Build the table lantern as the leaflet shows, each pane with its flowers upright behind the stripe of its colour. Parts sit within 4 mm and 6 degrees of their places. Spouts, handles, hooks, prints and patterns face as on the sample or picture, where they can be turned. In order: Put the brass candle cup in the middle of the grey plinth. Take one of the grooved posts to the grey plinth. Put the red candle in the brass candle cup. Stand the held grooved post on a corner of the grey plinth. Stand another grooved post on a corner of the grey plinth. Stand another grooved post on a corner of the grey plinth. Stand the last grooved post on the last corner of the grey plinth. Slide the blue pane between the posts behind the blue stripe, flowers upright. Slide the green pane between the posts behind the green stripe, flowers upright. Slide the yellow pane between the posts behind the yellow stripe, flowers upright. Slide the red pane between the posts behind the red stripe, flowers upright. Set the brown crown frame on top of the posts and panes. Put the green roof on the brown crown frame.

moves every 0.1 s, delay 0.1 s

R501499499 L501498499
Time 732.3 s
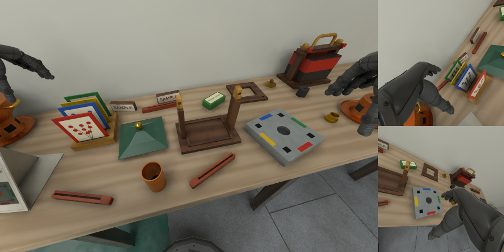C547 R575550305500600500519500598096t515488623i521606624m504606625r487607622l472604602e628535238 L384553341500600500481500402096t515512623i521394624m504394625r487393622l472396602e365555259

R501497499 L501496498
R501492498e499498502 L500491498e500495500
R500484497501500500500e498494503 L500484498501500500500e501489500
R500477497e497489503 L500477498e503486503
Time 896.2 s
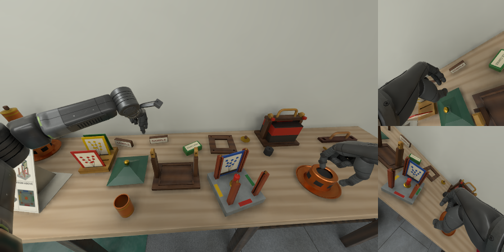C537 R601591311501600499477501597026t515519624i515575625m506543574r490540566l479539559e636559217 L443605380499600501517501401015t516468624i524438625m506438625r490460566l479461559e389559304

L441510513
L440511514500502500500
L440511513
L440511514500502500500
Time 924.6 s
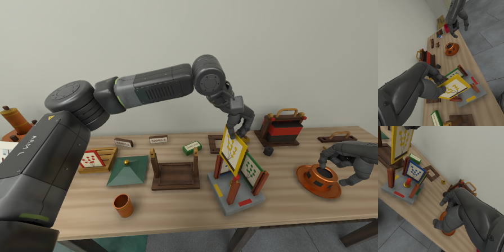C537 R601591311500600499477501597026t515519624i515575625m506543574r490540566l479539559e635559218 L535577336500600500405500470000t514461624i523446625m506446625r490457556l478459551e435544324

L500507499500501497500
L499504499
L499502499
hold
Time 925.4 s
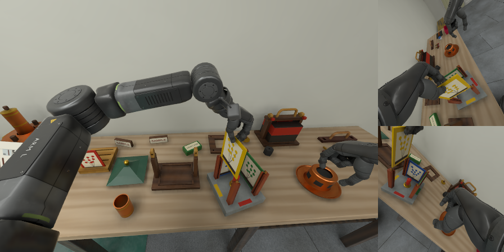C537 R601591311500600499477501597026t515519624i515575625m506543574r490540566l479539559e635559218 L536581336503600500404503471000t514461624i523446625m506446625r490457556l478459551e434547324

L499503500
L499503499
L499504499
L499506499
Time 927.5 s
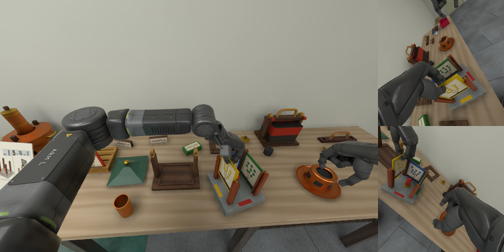C537 R601591311501600500477501597026t515519624i515575625m506543574r490540566l479539559e635559218 L536608336503600500404503472000t514461624i523446625m506446625r490457556l478459551e433563325

L499525500
L498515500
L499509500
L499504500
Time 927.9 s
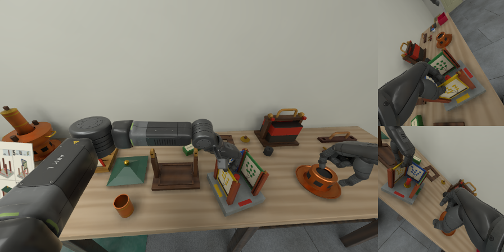C537 R601591311501600499477501597026t515519624i515575625m506543574r490540566l479539559e635559218 L536621336503600500404503472000t514461624i523446625m506446625r490457556l478459551e433569324

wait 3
Lt500494498i500502499m500504498
Lt500499500i500499500m500500501
Lt500501500m500499500
Lt500502500i500498500m500498500
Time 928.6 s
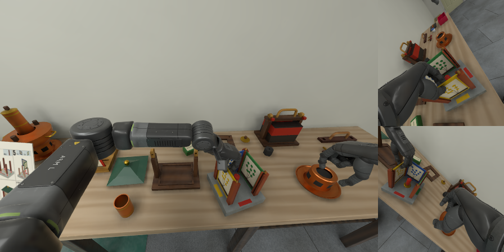C537 R601591311501600500477501597026t515519624i515575625m506543574r490540566l479539559e636559218 L536622336503600501404503472001t514461624i523445625m507446625r490457556l478459551e433569324

Lt500502500i500498500m500498500
Lt500503500i500497500m500497500
Lt500505500i500495500m500495500r500502503l500500502
Lt501504500m500495500r500503504l500501503
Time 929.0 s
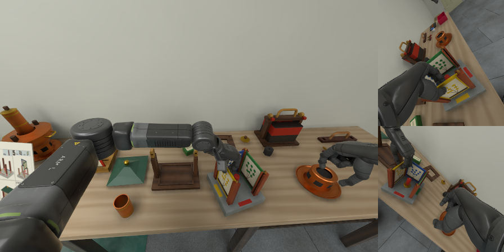C537 R601591311500600499477501597026t515519624i515575625m506543574r490540566l479539559e635559217 L536622336503600501404503472006t514464624i523443625m507444625r490457556l478459551e433570324

Lr500502507l501502506
hold
L499496499i500499500r500500504l500500503
L498490499m500499500l500500502e500491501
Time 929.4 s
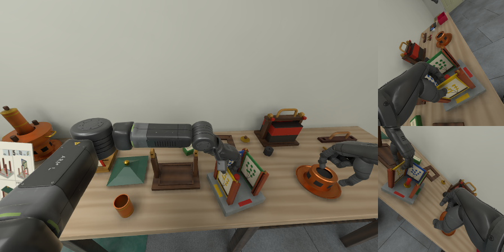C537 R601591311501600499477501597026t515519624i515575625m506543574r490540566l479539559e635559218 L536622336503600501404503472014t515468624i523439625m507439625r490460563l479461556e433570324

L497481500r500500502l500500502
L495471501r500500502
L487469501500497500500
L473473504500494500500
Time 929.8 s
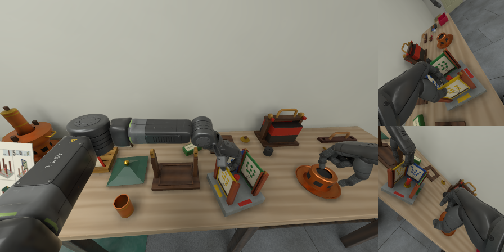C537 R601591311500600499477501597026t515519624i515575625m506543574r490540566l479539559e635559218 L535617337503600501404503472015t515468624i523438625m507438625r490460565l478460559e432566325

L457483507500490500500
L446489509500487500500
L440493510500486500500e449492483
L438494511500485500500
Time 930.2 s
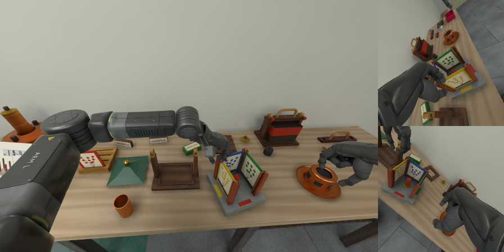C537 R601591311500600499477501597026t515519624i515575625m506543574r490540566l479539559e635559218 L522609339503600501408503461015t515468624i523438625m507438625r490460566l478460559e419562322

L439494511500485500500
L440493510500485500500
L439494510500486500500
L438495511500486500500
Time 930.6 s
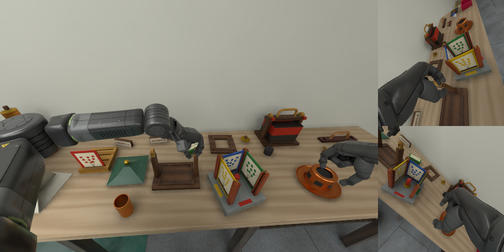C537 R601591311500600500477501597026t515519624i515575625m506543574r490540566l479539559e636559217 L499606343503600502417504444015t515468624i523438625m507438625r490460566l478460559e400560313

L438495511500486500500e459495464
L439494511500485500500
L440494511500485501500
L440496511500485501500
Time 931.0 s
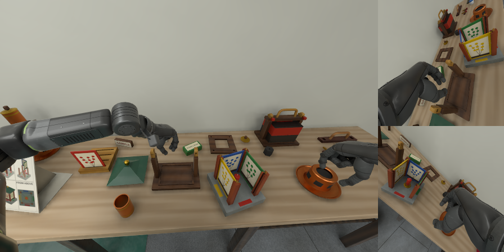C537 R601591311500600500477501597026t515519624i515575625m506543574r490540566l479539559e636559218 L476605348503600503430504429015t515468624i523438625m507438625r490460566l478460559e384559299

L439497511500486501500
L439500511500486500500
L439503511500486500500
L439507511500485500500
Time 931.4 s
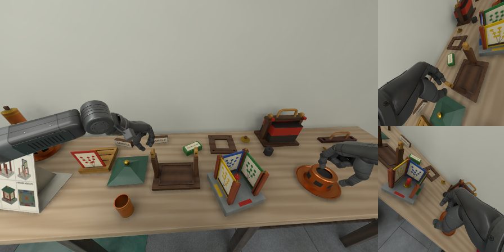C537 R601591311501600500477501597026t515519624i515575625m506543574r490540566l479539559e636559218 L453604352502600504444504417015t515468624i523438625m507438625r490460566l478460559e374559285

L439509511501485500500
L440511511501485500500
L440512512500485501500
L440512512500485501500
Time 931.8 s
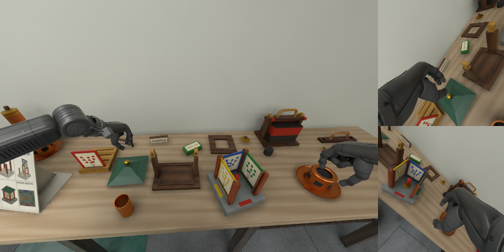C537 R601591311501600500477501597026t515519624i515575625m506543574r490540566l479539559e636559218 L430607356502600505462505408015t515468624i523438625m507438625r490460566l478460559e368559272

L440512512500486500500
L440513511500485500500
L440513511500485500500
L441512511501485501500
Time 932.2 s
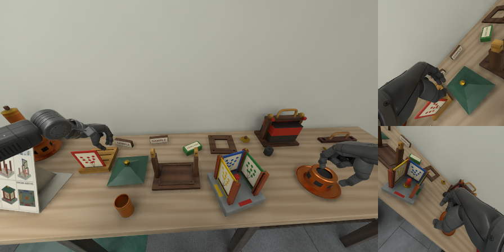C537 R601591311501600500477501597026t515519624i515575625m506543574r490540566l479539559e636559218 L407612361501600505480505402015t515468624i523438625m507438625r490460566l478460559e366559265

L441512511501486501500
L442512511500486501500
L450510510500488500500
L463507508500491500500
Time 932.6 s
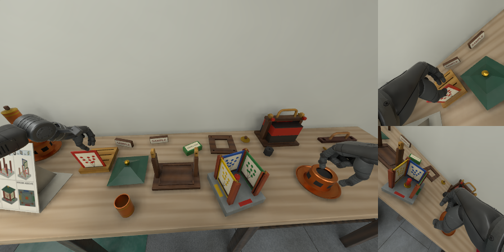C537 R601591311501600500477501597026t515519624i515575625m506543574r490540566l479539559e636559218 L384617365500600505499505400015t515468624i523438625m507438625r490460566l478460559e365559263

L478504505501494500500
L490501502
hold
L501499500500500501500
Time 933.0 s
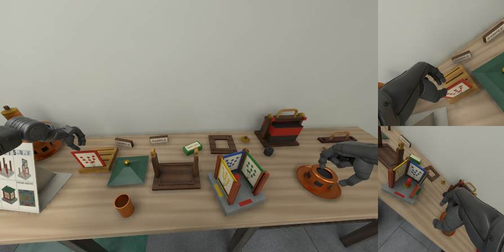C537 R601591311501600500477501597026t515519624i515575625m506543574r490540566l479539559e636559218 L373619367500600505509505401015t515468624i523438625m507438625r490460566l478460559e366559264

hold
hold
hold
hold
L502499501
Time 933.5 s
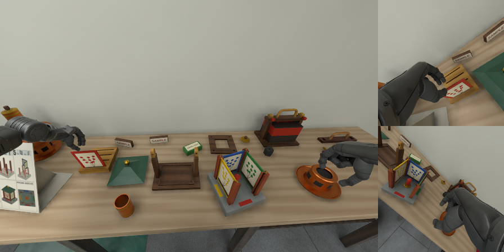C537 R601591311501600500477501597026t515519624i515575625m506543574r490540566l479539559e636559218 L373619367499600505509505401015t515468624i523438625m507438625r490460566l478460559e365559264

L503499501
hold
hold
hold
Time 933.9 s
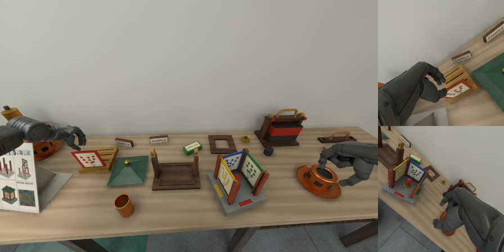C537 R601591311501600500477501597026t515519624i515575625m506543574r490540566l479539559e636559218 L374619367499600505509505401015t515468624i523438625m507438625r490460566l478460559e365559264

L501504500
L501510500
L500520500
L500524500
L500521500
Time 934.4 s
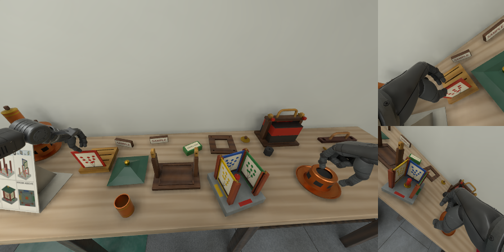C537 R601591311501600500477501597026t515519624i515575625m506543574r490540566l479539559e636559218 L374623367499600505509505401015t515468624i523438625m507438625r490460566l478460559e366559265

L500513500
L500505500
L501502500
hold
